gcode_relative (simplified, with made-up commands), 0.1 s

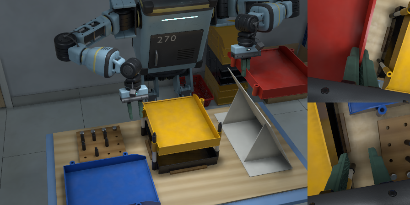R 476 -282 184, 26 2 -97, 5 -100 0, 32. L 497 177 337, 26 0 -97, 0 -100 0, 3. Base. Camera 1759 -515 1240, -77 19 -60, 23 97 0

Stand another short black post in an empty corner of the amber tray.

T1 G91 G1 X-9.7 Y-19.6 Z-10.2 A0.1 B0.0 C-1.3 S31.6
T2 G91 G1 X0.0 Y0.0 Z0.0 A0.0 B0.0 C0.0 S0.3
